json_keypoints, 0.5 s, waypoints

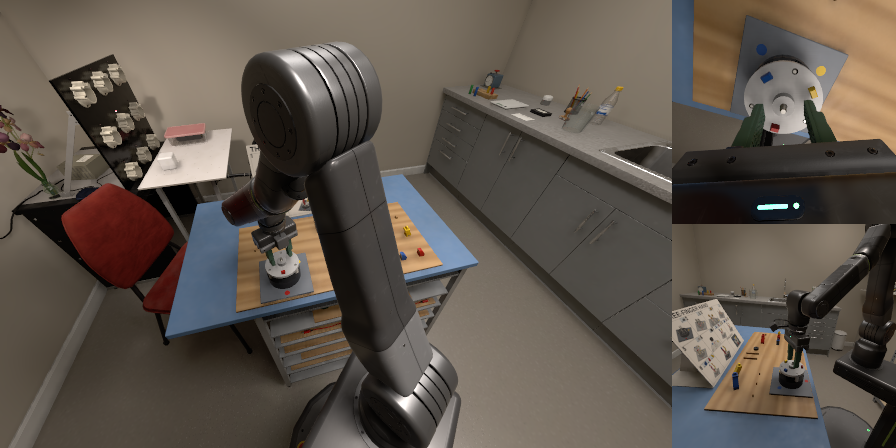R 210 427 112, 0 0 -100, 94 -34 0, 46. Base. Head 31 43. Camera -99 46 675, 62 38 -68, 52 -85 0
{"arm": {"points": [210.2, 427.0, 231.8, 179.6, 438.2, 111.7, 241.3, 415.5, 111.9]}, "base": [0.0, 0.0, 0.000], "head": [0.549, 0.749]}

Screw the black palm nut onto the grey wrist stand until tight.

{"arm": {"points": [302.0, 420.4, 241.9, 267.4, 422.5, 121.8, 336.8, 417.9, 121.9]}, "base": [-0.1, 0.1, 0.000]}
